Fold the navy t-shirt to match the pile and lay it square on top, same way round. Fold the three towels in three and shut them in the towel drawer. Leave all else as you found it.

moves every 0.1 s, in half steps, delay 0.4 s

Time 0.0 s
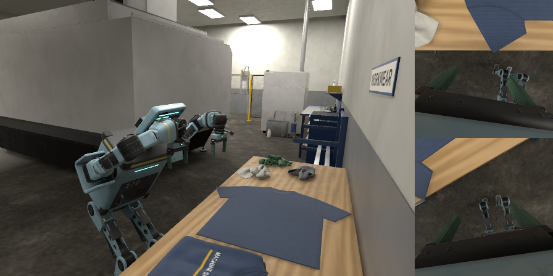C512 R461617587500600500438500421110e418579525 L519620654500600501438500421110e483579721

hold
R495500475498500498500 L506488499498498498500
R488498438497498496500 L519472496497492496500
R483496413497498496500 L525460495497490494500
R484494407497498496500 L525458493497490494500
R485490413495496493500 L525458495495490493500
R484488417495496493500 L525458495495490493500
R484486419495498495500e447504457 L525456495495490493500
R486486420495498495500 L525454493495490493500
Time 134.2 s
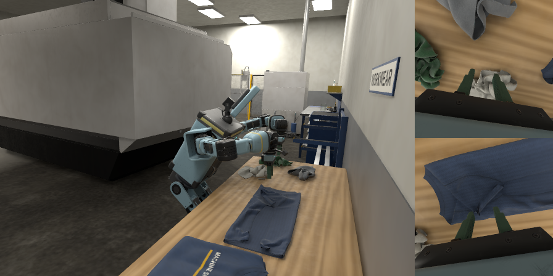C512 R588633596507600496465499406043e523585551 L630633705501600499454499411040e617582783

R498502532501470508500 L515502427495530495500
R500502532499470510500 L515502429493530493500
R500504532499472510500 L515504433493530493500
R500504532501472510500e532494520 L514504435495530495500
R500504532501470508500e530494520 L510502437495530495500
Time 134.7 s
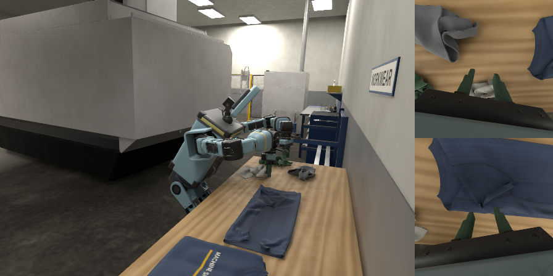C512 R587634604499600498493498400043e530585554 L636634684504600493430498428040e624581765

R500504532501470508500e530496520 L508504439493530495500
R500504532501472510500 L505506444495530495500
R502504533499472510500 L503504446493530495500
R502506533495472509500 L501508448490530497500
R502506533493472511500 L500508450490528499500
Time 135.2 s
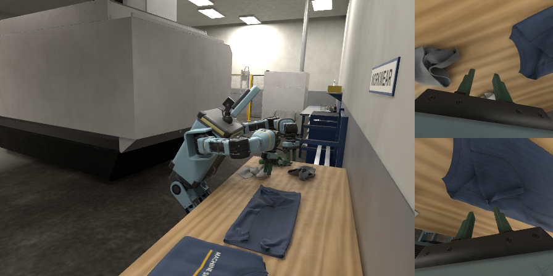C512 R587635613491599496522498402043e538585559 L640635666506599486413498451040e627582750

R504508533491472511500 L498510449488528500500
R504512533491472511497e541484544 L498512451488528500500e501516476
R504514533489472511500e538472549 L498514453488528500500e500514472
R504514533489470511500e538474551 L498516453488528500500
R508516533491472511500e538484553 L498518455488528500500
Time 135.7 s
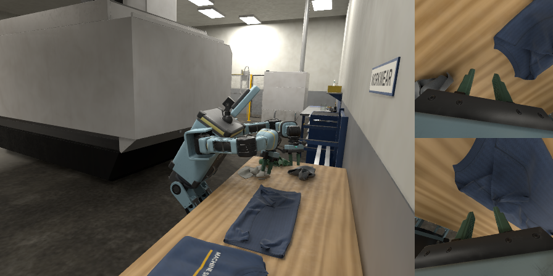C512 R587636622482598488547498412043e549585567 L640637651504597477403498478040e628585740

R508520533491472511500e535484555 L493524457488528500500
R508520535491472511500e533480559 L493522457488528500500
R508520535491472511500e532480565 L493522461488528500497
R510522536489472511500e530492562 L493526463488530500497
R510524536489472509500e530506562 L490526464488530500500
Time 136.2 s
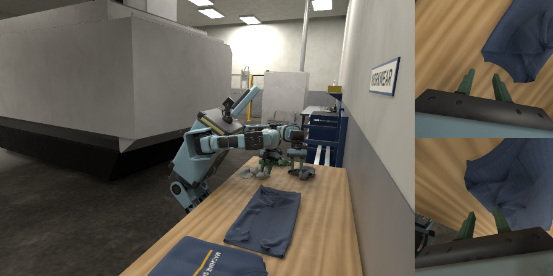C512 R589641631477594473569496428040e559580580 L640641638495594466400497505040e628591733

R509524537491472511500e528504566 L488526466488528500500
R510522534491474511500e523496570 L487526472490526501500
R507514521493482505500e512492546 L492514483494516499500
hold
hold
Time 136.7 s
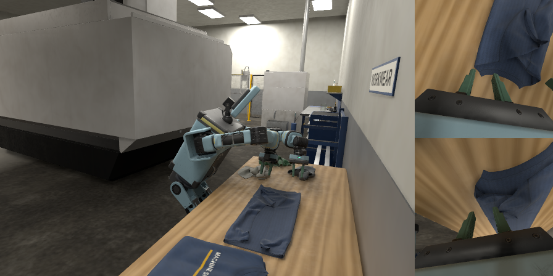C512 R591647641477588458586498450040e568577597 L638648628484589458405498532037e627599725

R500500500
R500504500 L500504500
R499520490 L501522492498500502500
R499538480498500502500 L500540484496500501503
R499544478496500501500 L501548480496500501500
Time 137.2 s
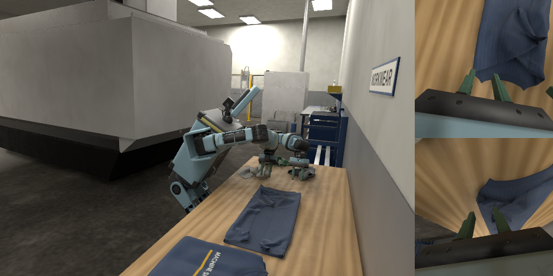C512 R592649645479585452591500459040e571576607 L636650625480588457409500541037e626602722

R500542482496500501503 L502544482496500501500
R498536486496500501500 L502538486496500503500
R498532488496500501500 L499534490
R499528492 L499530494498500500500
R499526496 L499526496
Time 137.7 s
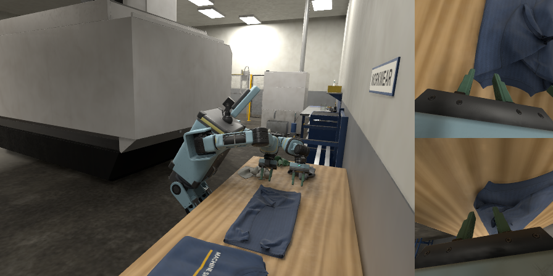C512 R592657641478584450591500459040e572580605 L636659622479587454409500541040e625607720

R498524498 L498524498
R498520498e502508502 L498522498
R498518498e501502504 L500518498
R498514498e502504502 L500514498e498500498
R500508500500500500497 L500508500500500500497
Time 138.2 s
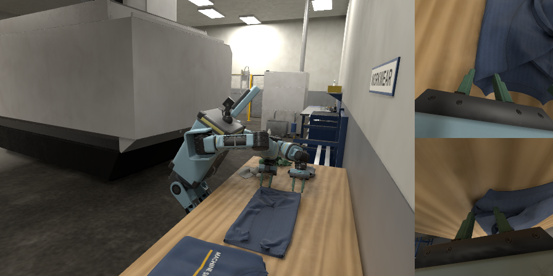C512 R592665638477583448591500459043e573586605 L636667619479585453409500542040e623613717

R500508498500500500509 L500506500500500500509
R498506500502500502500
R498506500
hold
hold
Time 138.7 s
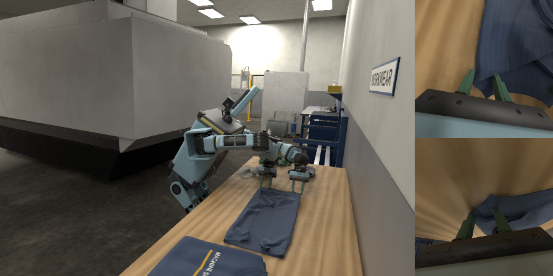C512 R592668638478582448591499459040e573587606 L636670619478585452409500542037e622614716

R500506498502500502494 L502506502500500500495
L500506502
hold
hold
R498508500502500500495 L502506500502500500495
R500508500 L500506502
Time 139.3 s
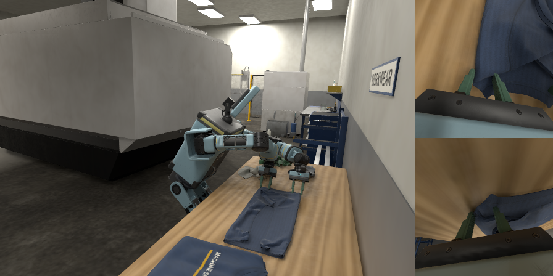C512 R592668638477582448591499459037e573587606 L636670619478585452409500542039e622615717

R500506498502500502494 L500506502500498498495
R502506498 L498506502
R502506498502500502494 L498506502500500500495
R502508496 L496506501
R502506496502500502495 L498506504502500500495
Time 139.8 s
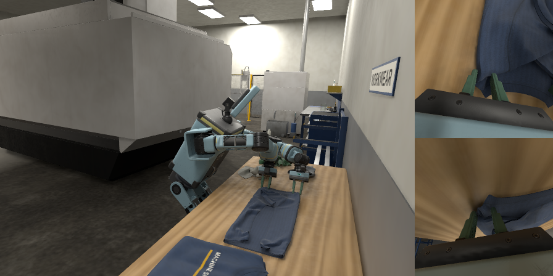C512 R592668638478582448591499459031e573587606 L636670619478585452409500542029e622615717

R504506497 L496506503
R506508497502500500492 L496506503500500498492
R509508495500500500492 L494506503500500498492
L496506503
hold
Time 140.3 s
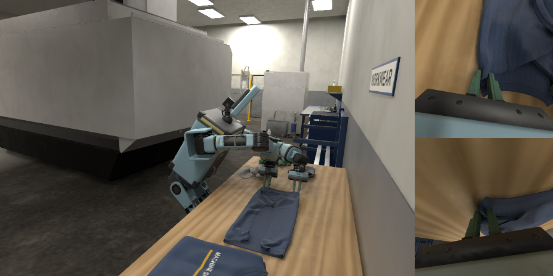C512 R593668637477582448591499459015e573587606 L634670620478585452409500541015e623615718

hold
R502508498
hold
hold
R501492496506500499500 L500490498504500499500
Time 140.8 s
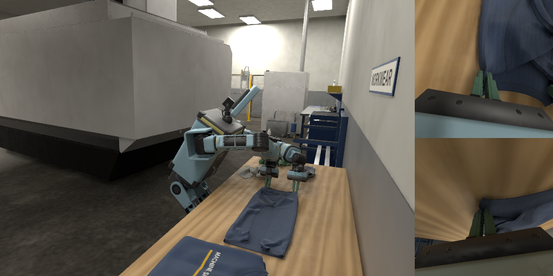C512 R594668637477582448591500459005e573588606 L633670620479585452409500541007e623615719

R499474494510500497500 L499474496508500497500
R497462492511500495500 L495462489508500497500
R495460491511500495500 L493458489508500497500
R493460489511500495500 L494458487509500495500
R494460487511500495500e480466469 L496460487509500495500
R494458487513500496500 L494460485513500496500e490458466
R494458487515500494500 L492458485515500494500
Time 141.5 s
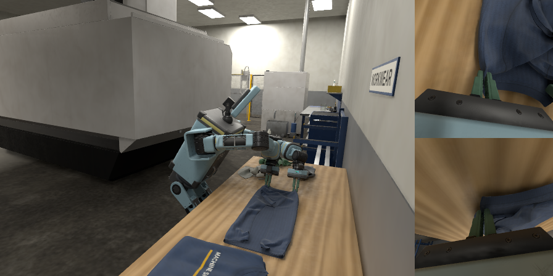C512 R594663636479585453591500459005e571584601 L633666619480587456409500541006e623611717

R492458485517502492500 L490454481517500492500
R488460480519502492500 L490460481517500492500
R491456479519500492500 L489456478517500492500
R489456476517500492500 L489456478517500492500
R487454472517500492500 L485454476517500492500
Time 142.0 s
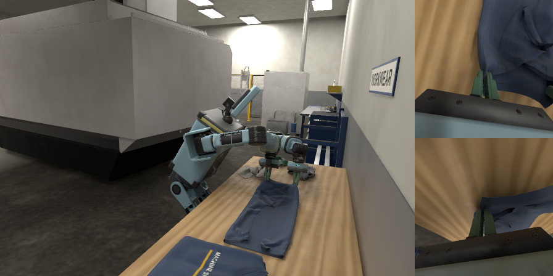C512 R593652633484591463591500459005e565575591 L631654615484592465409500541006e621601708

R488454470519500492500 L485456474517500492500
R488454470519500494500 L489468478511500493500
R488456470517500494500 L495486491504500497500
R492472483
R499492496502500498500
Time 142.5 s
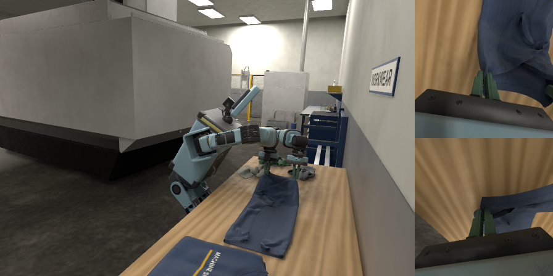C512 R590640626491597479591499459005e552571575 L628642609491598481409500541006e612591693

R500500500
hold
hold
hold
hold
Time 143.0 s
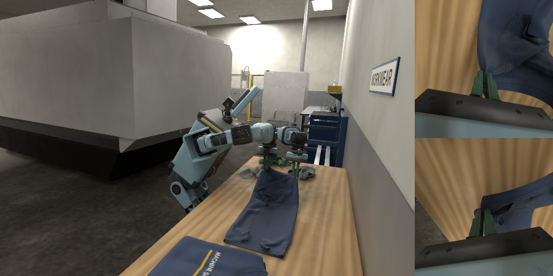C512 R587631621496599491591500459005e542570566 L627637607494599486409500541006e606588687

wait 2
B500499500
B500497500
B500494500
B500491500
B500488500
B500485500
